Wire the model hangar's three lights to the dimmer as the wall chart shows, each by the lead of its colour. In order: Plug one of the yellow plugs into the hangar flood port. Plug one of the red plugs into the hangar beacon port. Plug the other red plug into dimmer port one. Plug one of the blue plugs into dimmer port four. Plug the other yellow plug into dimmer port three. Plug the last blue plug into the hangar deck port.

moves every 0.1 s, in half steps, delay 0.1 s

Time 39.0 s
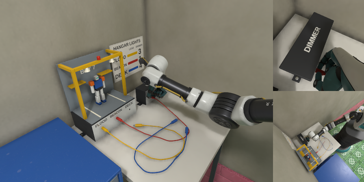C530 R512618434456590497564534568000t516536605i519556608m507545563r490543556l478542550e572589361

hold
R506496495t505516491
R508496493
hold
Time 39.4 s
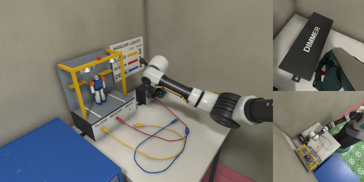C530 R513618434455589497564535569000t518535606i519556608m507545563r490543556l478542550e573589362

R506496495t503515492i503485490
Rt503517491i504483489
hold
Ri504483488
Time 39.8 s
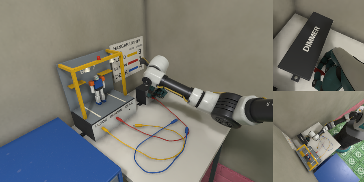C530 R513618434455589496564535569000t519535606i519555608m507545563r490543556l478542550e574589362

R502496497
hold
hold
hold
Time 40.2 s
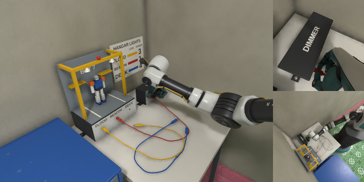C530 R513618434455589496564535569000t519535606i519555608m507545563r490543556l478542550e574589362

R505496496t501511495i502490494
R508496496500502500500t500502499i500498499
Rt500498500i500502500
R507496498500504500500t500496500i499504500
Rt500493500i499510499m500499502r500499502l500499501
